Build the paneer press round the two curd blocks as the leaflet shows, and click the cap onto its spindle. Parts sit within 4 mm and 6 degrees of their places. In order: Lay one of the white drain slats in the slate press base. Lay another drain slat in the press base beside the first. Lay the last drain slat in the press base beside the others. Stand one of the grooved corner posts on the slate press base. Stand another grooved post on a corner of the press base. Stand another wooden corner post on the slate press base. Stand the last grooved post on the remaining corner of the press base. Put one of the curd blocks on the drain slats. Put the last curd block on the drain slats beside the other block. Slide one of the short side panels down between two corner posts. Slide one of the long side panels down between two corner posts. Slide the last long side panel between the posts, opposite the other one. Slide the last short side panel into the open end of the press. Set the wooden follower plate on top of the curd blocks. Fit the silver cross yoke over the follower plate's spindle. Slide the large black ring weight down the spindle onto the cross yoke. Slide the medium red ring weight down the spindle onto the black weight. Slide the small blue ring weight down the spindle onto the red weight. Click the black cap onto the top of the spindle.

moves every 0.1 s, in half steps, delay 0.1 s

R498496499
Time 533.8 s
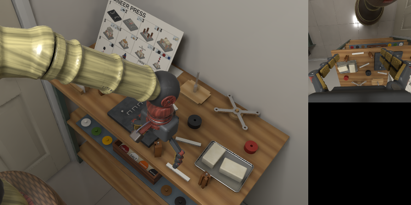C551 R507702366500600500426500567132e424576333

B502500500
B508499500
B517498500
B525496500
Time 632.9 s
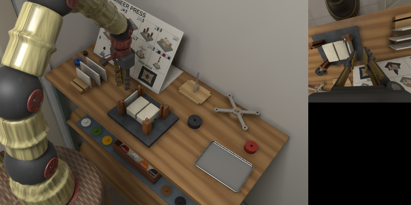C551 R474737466501600499440501580024e447592397

R446482560502568501500
R450486558502568501500
R450490555502568501500
R449492557502570501500
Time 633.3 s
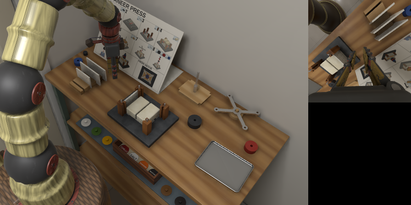C551 R463735479501600499483501599024e442594403

R449494557502570501500
R447498558502568501500
R443502560503568500500
R441506563501566498500
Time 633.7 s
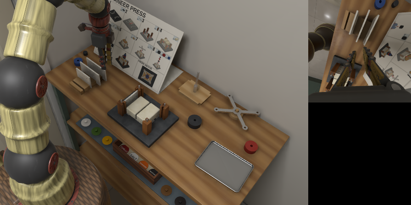C551 R452735491500600499531501595024e438598410

R444510563502558501500
R450518555502544501500
R464520538502526501500
R480518520
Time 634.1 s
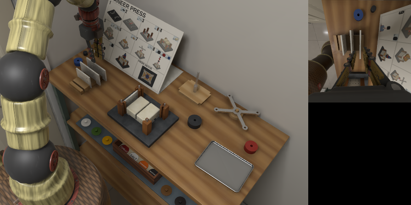C551 R441738504501600499564500577024e433604419

R494508505
hold
hold
R500496497
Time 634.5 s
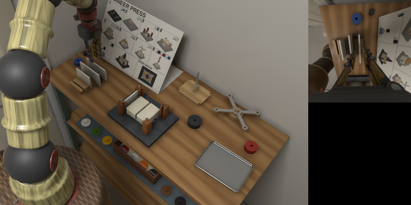C551 R439740506500600499565500576024e432607422

R498500499
R501516498
R504534495
R505544494
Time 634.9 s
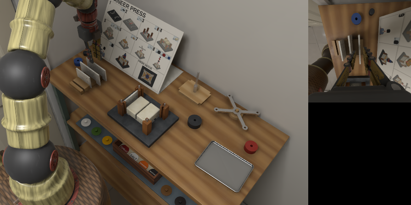C551 R439743506500600500565500576024e432608423

R502542497501500498476
R500530497
R498518496
R501506496502500501500
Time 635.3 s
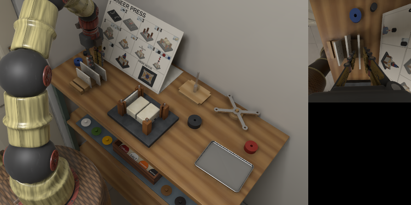C551 R440751506501600500565500576024e432612426

hold
hold
hold
hold
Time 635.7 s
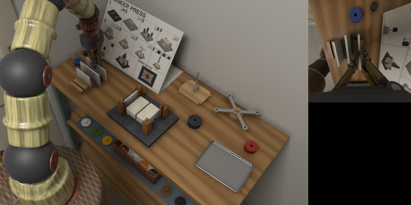C551 R440752506500600500565500576006e432613426

hold
hold
hold
R500494497
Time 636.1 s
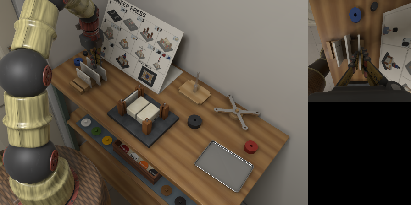C551 R440752506500600500565500576005e432613426

hold
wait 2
R498484496
R499470494
R503454492
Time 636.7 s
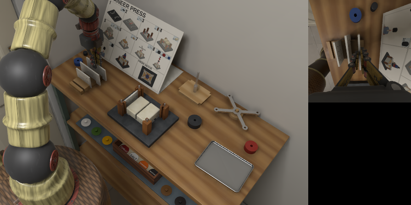C551 R440751506500600500565500576005e432612426

R512446487
R529440474
R548440458
R565442448
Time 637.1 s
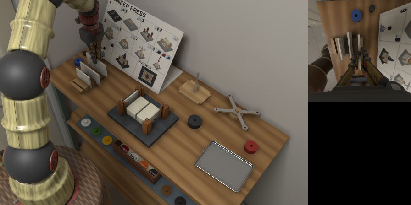C551 R443740503500600500565499576005e434604418

R574444440
R577448435
R578452434
R581456433
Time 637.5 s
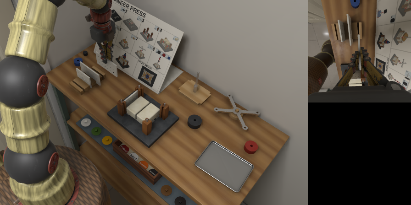C551 R456731492500600501565499576005e439597409

R584462433
R585466431
R585472431
R586476429
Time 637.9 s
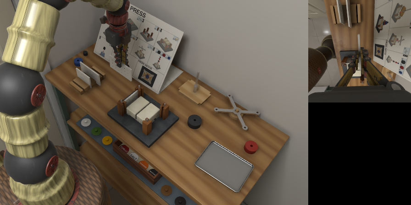C551 R475722477500600501565500576005e446590396

R586482429
R588488431
R585496431498502499500
R575508438
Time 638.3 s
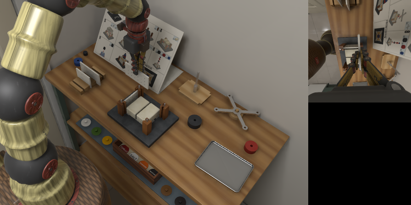C551 R491720465500600500565500576005e450588390

R558516451
R534522470
R515522486
hold
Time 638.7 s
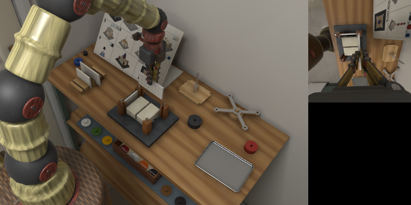C551 R503723455499600500566500575005e455588387

R500502497
hold
hold
R502498497
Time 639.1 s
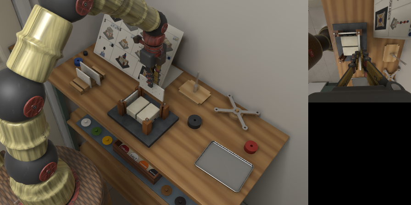C551 R503725455500600500566500575005e456589388

R502502497
R504506495
R501508496
R501508496
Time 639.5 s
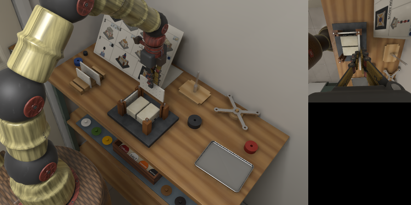C551 R504726455500600500566500575005e456589389

R500508497
R500508497
R500508497
R500508497
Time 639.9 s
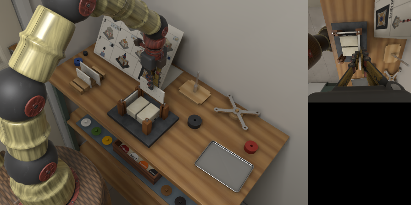C551 R504728455500600500566500575005e457590390

R500510497
R500510497
hold
hold
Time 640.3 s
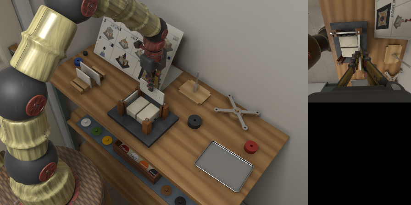C551 R504731455500600500566500575005e458591391

R501496496
hold
hold
hold
R500510497
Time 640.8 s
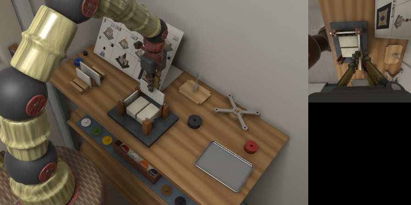C551 R504731455500600500566500575005e458591391

R500526497
R500546497
R500556497
R500556497
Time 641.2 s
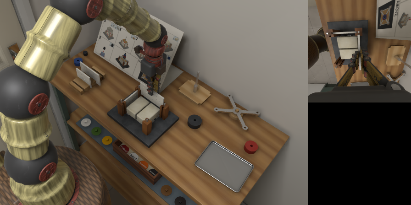C551 R504740455500600499566501575005e461596395

R500546497
R501532496
R501520496
hold
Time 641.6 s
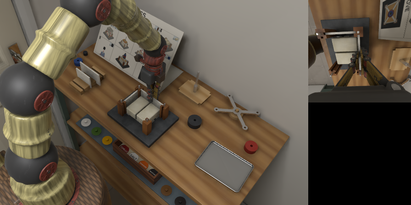C551 R504748455500600500566500575005e463599398

R500500497
hold
hold
R500498497500500500510
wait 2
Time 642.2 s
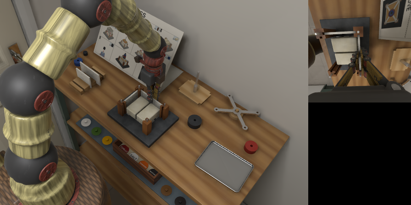C551 R504748455500600500566500575005e463600398

hold
hold
hold
hold
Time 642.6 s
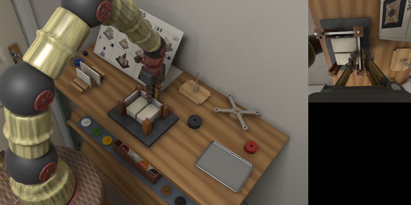C551 R504749455500600500566500575016e463600398

hold
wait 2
R500478497
R498458499500500500508
R489446505
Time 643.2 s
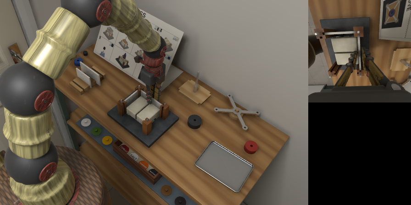C551 R504748455500600499566500575016e463599398

R473448513
R447454528
R426464543
R412474552
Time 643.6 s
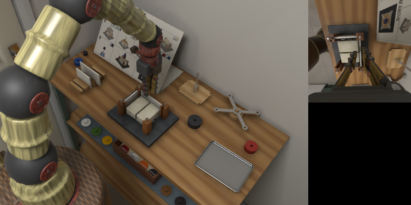C551 R498738458500600500566500575022e457594395

R407482556
R407488556
R405492555
R405496555502498501500
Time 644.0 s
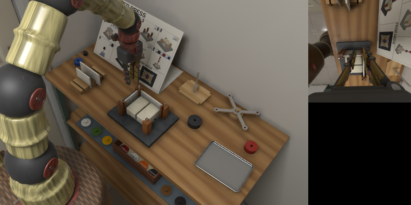C551 R477734471501600499566500575024e446593400

R407498556
R407502556
R407504556
R405506555
